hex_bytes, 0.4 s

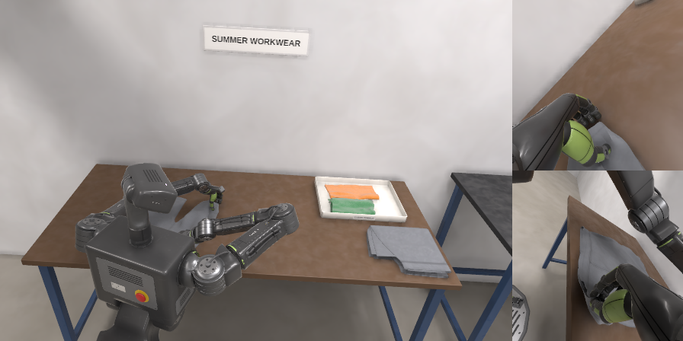R -250 1091 1117, -9 99 7, -84 -11 53, 0, tips 16 43 123, 22 57 125, 4 56 124, -12 52 121, -28 53 110. L -147 1136 1517, 5 100 -1, -39 1 -92, 46, tips 14 -17 124, 21 -78 125, 4 -78 125, -12 -78 122, -28 -80 109. Base. Camera 1154, 2 52 85, 100 -5 0

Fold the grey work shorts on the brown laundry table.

800800800800800800FF88008008008008008008008008008008008008008008007FD7FE80B7F98007B09978027B880380082F8008008268008018418017FF83E800800800800
